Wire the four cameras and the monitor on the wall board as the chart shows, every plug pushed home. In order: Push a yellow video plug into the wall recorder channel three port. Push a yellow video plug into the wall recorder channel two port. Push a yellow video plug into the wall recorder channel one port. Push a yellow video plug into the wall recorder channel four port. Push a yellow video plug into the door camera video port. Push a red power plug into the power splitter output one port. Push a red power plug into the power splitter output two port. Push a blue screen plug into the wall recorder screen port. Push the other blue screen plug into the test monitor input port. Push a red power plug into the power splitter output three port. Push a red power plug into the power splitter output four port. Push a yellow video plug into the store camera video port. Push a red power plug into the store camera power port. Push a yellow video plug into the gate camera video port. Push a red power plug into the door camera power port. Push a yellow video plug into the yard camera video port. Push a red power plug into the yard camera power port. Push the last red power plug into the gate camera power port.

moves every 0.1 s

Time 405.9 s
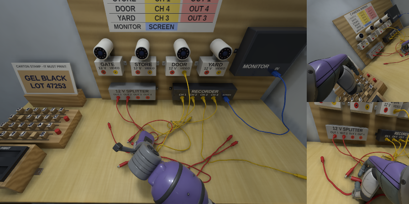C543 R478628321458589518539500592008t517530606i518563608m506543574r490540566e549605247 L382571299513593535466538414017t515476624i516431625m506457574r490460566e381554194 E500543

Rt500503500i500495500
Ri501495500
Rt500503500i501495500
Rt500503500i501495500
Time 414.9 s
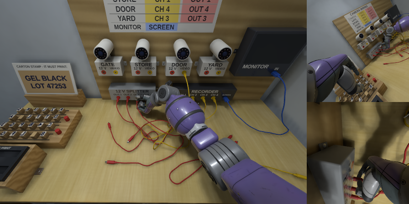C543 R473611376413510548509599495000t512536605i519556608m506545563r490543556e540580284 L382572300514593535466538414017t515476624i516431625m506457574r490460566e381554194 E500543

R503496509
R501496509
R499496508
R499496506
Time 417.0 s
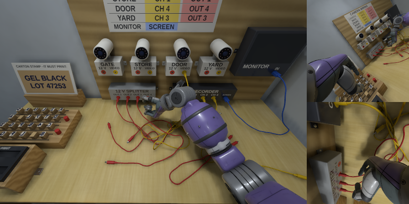C543 R484600357412515545515599497013t516527606i517567608m506545570r490540563e556589274 L382572299514593535466538414017t515476624i516431625m506457574r490460566e381554194 E500543

R517465464505482483500m500499505r500500504
R518464467506479481500t501500501
R520465470507478479500
R523471474509479480500
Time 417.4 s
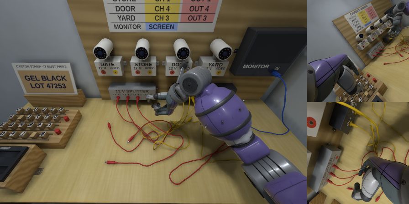C543 R493586342410538521541590516013t517527607i517567608m506544574r490540566e567583277 L382572299514593535466538414017t515476624i516431625m506457574r490460566e381554194 E500543

R529474477511479480500
R535481481513478481500e534477502
R540487485515478483500
R544492489517479484500
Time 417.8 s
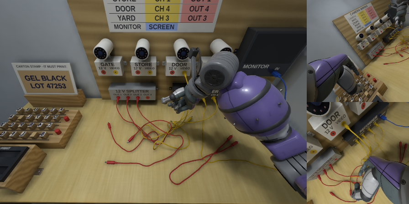C543 R509580334419559505553569549013t517527607i517567608m506544574r490540566e581574278 L382572299514593535466538414017t515476624i516431625m506457574r490460566e381554194 E500543

R546496492517480486500
R547498493518480487500
R548498492519480486500
R548498491518480486500
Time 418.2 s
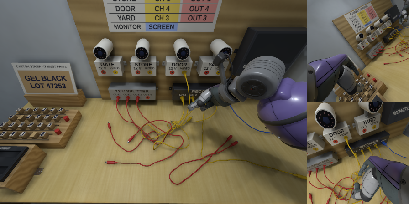C543 R531579330432574501545541579013t517527607i517567608m506544574r490540566e600568266 L382572299514593535466538414017t515476624i516431625m506457574r490460566e381554194 E500543

R547499492518480487500
R546499492519481487500e538470453
R546499492519480486500
R541499491518481486500
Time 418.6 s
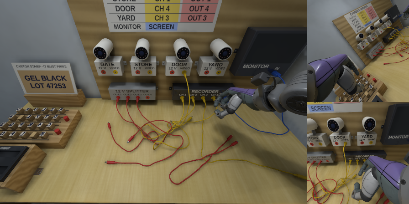C543 R551579327448585505524508597013t517527607i517567608m506544574r490540566e616555246 L382571299514593535466538414017t515476624i516431625m506457574r490460566e381554194 E500543

R538500492518481486500
R532501492519481486500
R527501492519481486500
R521501492519481485500
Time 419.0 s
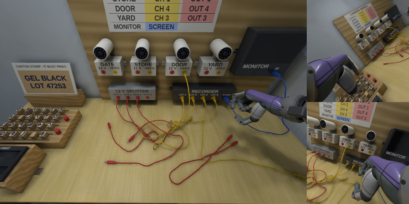C543 R565580324464592518494478597013t517527607i517567608m506544574r490540566e624527231 L382571299514593535466538414017t515476624i516431625m506457574r490460566e381554194 E500543

R518502492518481485500
R515502492518482486500
R513503492517484487500
R509503493513487490500
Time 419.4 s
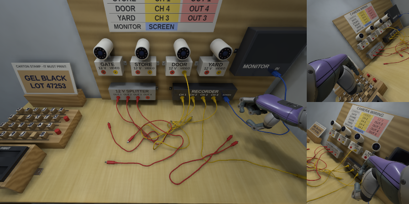C543 R572581321477591535463459583013t517527607i517567608m506544574r490540566e623516226 L382572299514593535466538414017t515476624i516431625m506457574r490460566e381554194 E500543

R506502496508491493500
R503501498
R501501499501499499500
hold
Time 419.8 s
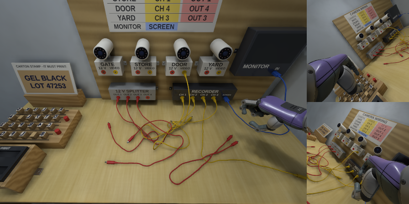C543 R573582321479590539456456578013t517527607i517567608m506544574r490540566e623516224 L382572299514593535466538414017t515476624i516431625m506457574r490460566e381554194 E500543

hold
hold
R498500502
R495499505501500499500
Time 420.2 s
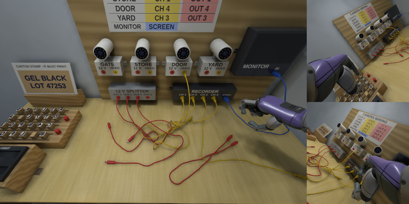C543 R573582321479590539457456579013t517527607i517567608m506544574r490540566e623516224 L382572299513593535466538414017t515476624i516431625m506457574r490460566e381554194 E500543

R490499510502499499500
R486497514503498499500
R482497517504499498500e502524513
R480495518504499498500e502533512
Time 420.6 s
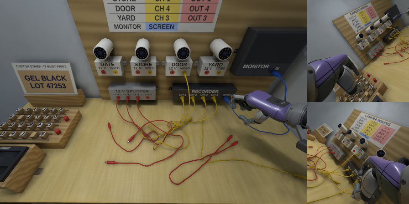C543 R566580327480588543454453576013t517527607i517567608m506544574r490540566e624523228 L382572299513593535466538414017t515476624i516431625m506457574r490460566e381554194 E500543

R478493518504499499500
R480492517504499499500e497540513
R484492515503500499500e495544510
R489493510e492547506
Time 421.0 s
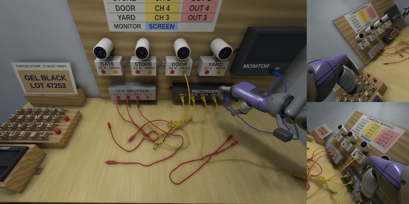C543 R559577334481587546453451573013t517527607i517567608m506544574r490540566e623540234 L382571299513593535466538414017t515476624i516431625m506457574r490460566e381554194 E500543

R496492506501501500500e489549500
R503496501499502501500e486551495
R509498496498502501500e483547492
R514502491497501501500e481544488
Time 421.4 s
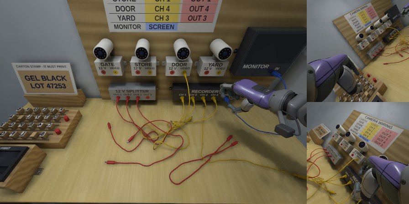C543 R560576334481587545455452575013t517527607i517567608m506544574r490540566e617562232 L382572300514593535466538414017t515476624i516431625m506457574r490460566e381554194 E500543

R518505486497501501500e480540484
R520507483497501501500e479536482
R520508482497500501500e481529483
R519509482497500501500e483523484
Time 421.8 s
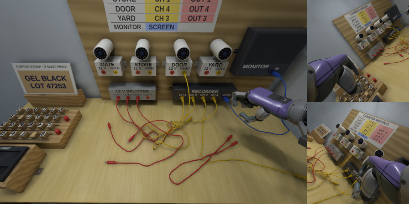C543 R569579326479589541456454577013t517527607i517567608m506544574r490540566e608577225 L382572299514593535466538414017t515476624i516431625m506457574r490460566e381554194 E500543

R516508483e485518486
R512506486498500500500e489512489
R507505491e493507494
R504503495
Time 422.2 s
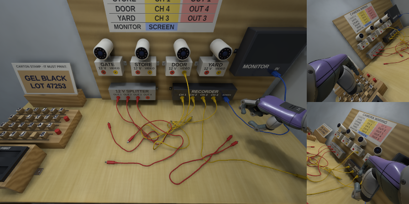C543 R573582321479590539457456578013t517527607i517567608m506544574r490540566e603583220 L382572299514593535466538414017t515476624i516431625m506457574r490460566e381554194 E500543

hold
hold
hold
hold
R501502506500505502500
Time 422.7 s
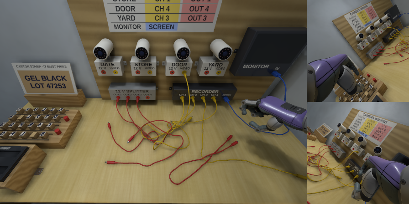C543 R574582320479590539456456578013t517527607i517567608m506544574r490540566e603583219 L382572299514593535466538414017t515476624i516431625m506457574r490460566e381554194 E500543

R503504512501512505500
R505507518501519507500
R506510522501525508500e473524509
R507510524502528509500e464529515
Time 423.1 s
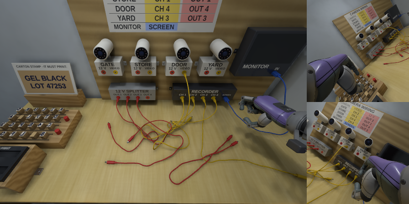C543 R576585329482587546489452587013t517527607i517567608m506544574r490540566e595590222 L382572300513593535466538414017t515476624i516431625m506457574r490460566e381554194 E500543

R507510526502529509500e457530520
R506511527502529509500e451528525
R506511526502529510500e446524529
R506511524501529510500e446519529
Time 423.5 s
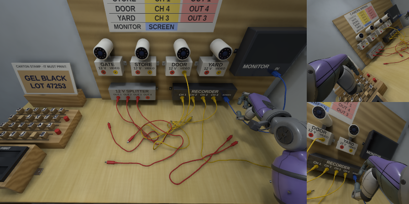C543 R579590341491584554533452581013t517527607i517567608m506544574r490540566e575602231 L382572299513593535466538414017t515476624i516431625m506457574r490460566e381554194 E500543

R505511522501529509500e456510526
R504511518501529509500e469504521
R503511514502530509500e478501519
R501511510502530509500e483500518
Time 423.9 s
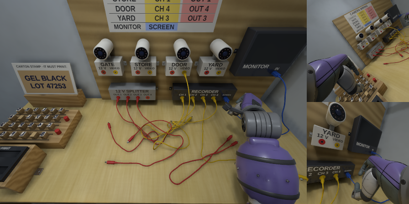C543 R581594348502583556566457561013t517527607i517567608m506544574r490540566e561605241 L382572300513593535466538414017t515476624i516431625m506457574r490460566e381554194 E500543

R499510506502530509500e487498519
R499510502502529509500e492496518
R498511498502529509500e496494519
R498510494501528508500e499493519
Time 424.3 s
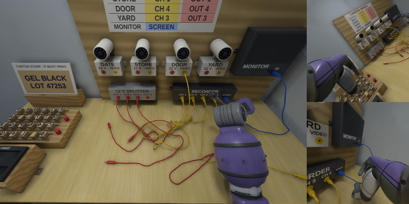C543 R581599349516582554593468520013t517527607i517567608m506544574r490540566e557603249 L382572299513593535466538414017t515476624i516431625m506457574r490460566e381554194 E500543

R496510490501529509500e500492520
R495511485502530509500e499493518
R494511482502529509500e489495516
R493510480502529509500
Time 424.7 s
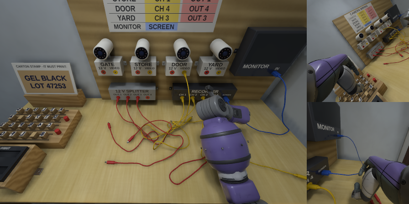C543 R579604341528584547595481476013t517527607i517567608m506544574r490540566e555600256 L382572299513593535466538414017t515476624i516431625m506457574r490460566e381554194 E500543

R492510478501529509500
R492511478501529509500
R493511478501528509500e469494510
R494511479502528509500e460492509
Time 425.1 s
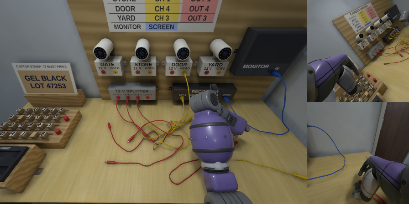C543 R577608331535587535578495437013t517527607i517567608m506544574r490540566e542599261 L382572299513593535466538414017t515476624i516431625m506457574r490460566e381554194 E500543

R494512481501525508500e459490508
R495515487500516505500e477495503
R497518494500507502500e495501498
R500514498e502502497
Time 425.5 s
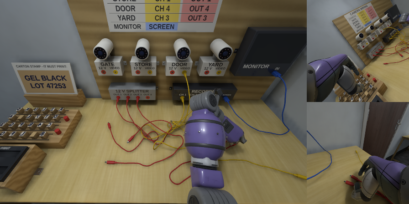C543 R575615326536589529563500423013t517527607i517567608m506544574r490540566e531596262 L382572299513593535466538414017t515476624i516431625m506457574r490460566e381554194 E500543

R501506500500501500500e502500499
R500502500
hold
hold
R504510503e507502500
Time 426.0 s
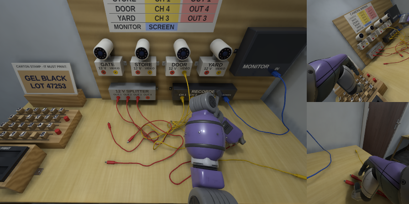C543 R575616326536589529563500422013t517527607i517567608m506544574r490540566e532597262 L382572300513593535466538414017t515476624i516431625m506457574r490460566e381554194 E500543

R507520506500501501500e514502501
R509522506e517502502
R508520506e516501501
R506517505e513501501
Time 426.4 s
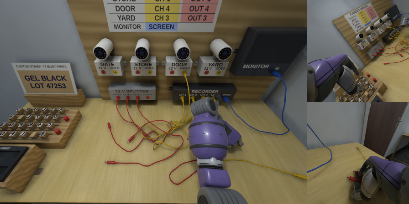C543 R578624328536589528562500421013t517527607i517567608m506544574r490540566e538597263 L382572299513593535466538414017t515476624i516431625m506457574r490460566e381554194 E500543

R505512504e509500501
R503508502e505500500
hold
R501507500
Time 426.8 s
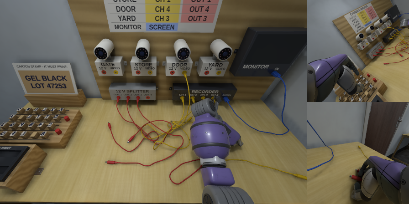C543 R580627330537589528562499421012t517527607i518565606m506544574r490540566e541597264 L382572300514593535466538414017t515476624i516431625m506457574r490460566e381554194 E500543

Ri498502503
R500507500
Rt500504500i499499503
Rt500505500i500497502
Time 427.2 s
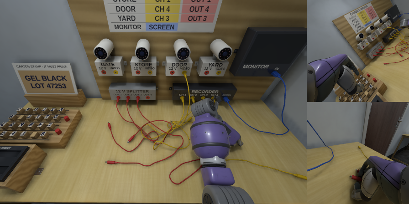C543 R580626330537589528562499421011t517528607i518565607m506544574r490540566e541597264 L382572300514593535466538414017t515476624i516431625m506457574r490460566e381554194 E500543

Ri500497501
Rt500503500i500496501
Ri500496501
Rt500502500
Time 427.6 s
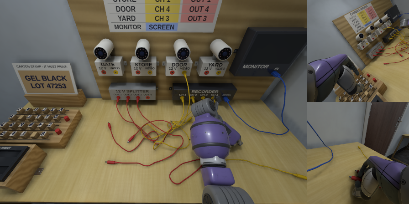C543 R580626330537589527562499421005t517533607i518562607m506544574r490540566e541597264 L382572300514593535466538414017t515476624i516431625m506457574r490460566e381554194 E500543

Rt500502500i500496501
Rt501503499i500497501
Rt500503499i499502501
Rt500499499i499502501
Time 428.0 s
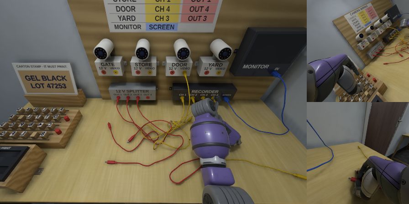C543 R580626330537589528562499421000t517534607i519556606m506544574r490540566e541597264 L382572300514593535466538414017t515476624i516431625m506457574r490460566e381554194 E500543

Rt501502498i500499500m500500499r500500499
Rm500500498r500500498
Rm500500497r500500497
Rt500503499i499499502m500500497
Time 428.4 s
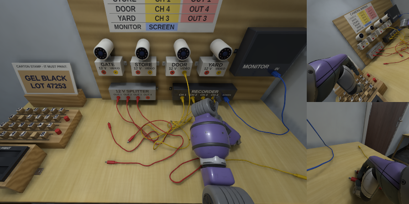C543 R580627330536589528562499421000t518535606i520554604m506544572r490540564e541597264 L382572300514593535466538414017t515476624i516431625m506457574r490460566e381554194 E500543

Rt500504498m500500497r500501498
Rt500505498i499499502m500500497r500501498
Rt501507497i500499501r500501498e505502498
Ri500499502m500500498r500500498
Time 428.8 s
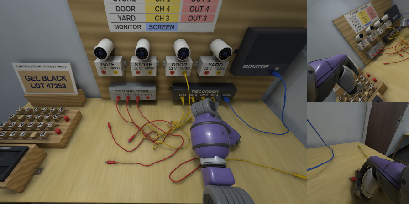C543 R580627330536589528562500422000t518535606i520550603m507544568r490541561e542597264 L382572300514593535466538414017t515476624i516431625m506457574r490460566e381554194 E500543

R500504498t501508497i500499502m500500498r500500498
R500495499t501509496i500499502r500501498
R500486499t501510495i500498501m500501498r500501498e494498502
R501478500t500509496i500496499e487496504
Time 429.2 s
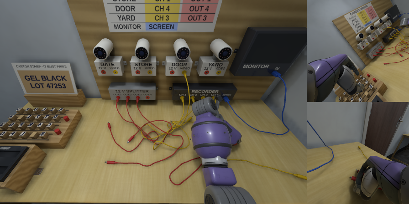C543 R580624330535589528562500422000t518539605i520551605m507544566r490542559e541597264 L382572299513593535466538414017t515476624i516431625m506457574r490460566e381554194 E500543

R500478500t501508496i501494498m500501498r500500498e486496505
R500488500t501509496i501493497e492497503
R500497500t501509495i501492496m500500498r500501498
Rt501510495i500492496
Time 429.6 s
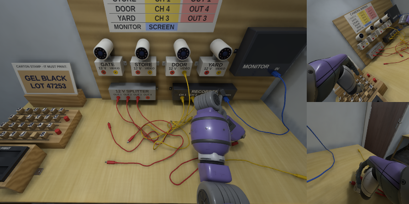C543 R580618330535589528562501422000t518541605i522550606m507545564r490542557e538596265 L382572300514593535466538414017t515476624i516431625m506457574r490460566e381554194 E500543

hold
Rt501508496i499494496m500501498r499501498
R500500500t501503499i500498499m500501497
Rt500501499i499500500m500500499r499500500
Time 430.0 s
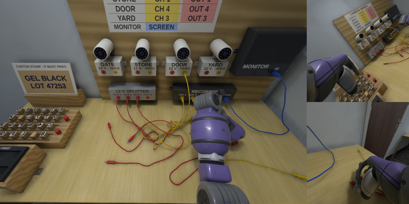C543 R580618330535589528562500422000t517541606i522550607m507545562r490544555e537596265 L382572300514593535466538414017t515476624i516431625m506457574r490460566e381554194 E500543

Rt500500499m500499503r500499503
Rm500499505r501498504
Rm500499505r501498504
hold
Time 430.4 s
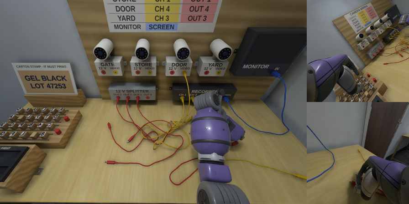C543 R580618330535589528562500422000t517539606i520551607m507544566r490542558e537596265 L382572300514593535466538414017t515476624i516431625m506457574r490460566e381554194 E500543

Rt501501499i500501500m500500502r500499502
Rt500495501i499507501m500499503r500499503
Rt500489501i498514501m500498504r500499505
Rt500488502i498514501m500500506r500499506
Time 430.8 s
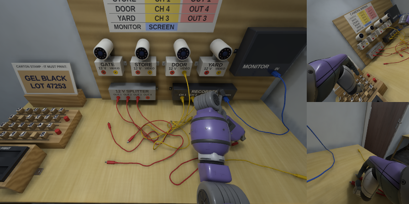C543 R580618330535589528562500422004t517532607i518561608m507543570r490540563e537596265 L382572300514593535466538414017t515476624i516431625m506457574r490460566e381554194 E500543

Rr500500504
Rt500497500
Rt500500499
Rt500500499
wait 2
R499504500
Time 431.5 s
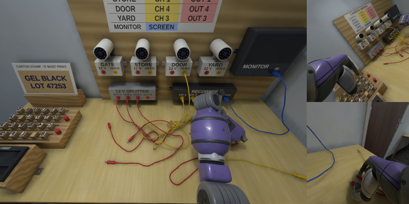C543 R580618330535589528562500422013t517527607i517567608m507544574r490540566e537596265 L382572300514593535466538414017t515476624i516431625m506457574r490460566e381554194 E500543

R498512500e506502498
R498516500e509503497
R500516500500501500500e507502498
R500513501e505501499
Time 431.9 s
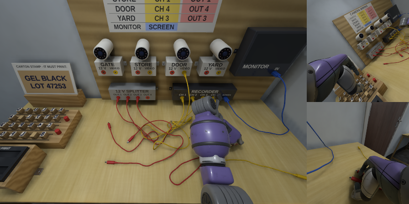C543 R579625330536589528561500421013t517527607i517567608m507544574r490540566e540597264 L382572300513593535466538414017t515476624i516431625m506457574r490460566e381554194 E500543

R500511502e505500500
R498509503e505500502
R496508505e504499503
R497509504i499499500e503499502
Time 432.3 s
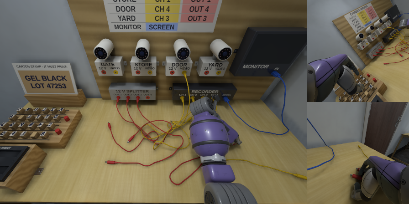C543 R578626332537589528561499421013t517527607i518567607m507544574r490540566e542596265 L382572300514593535466538414017t515476624i516431625m506457574r490460566e381554194 E500543

R498508502
hold
hold
hold
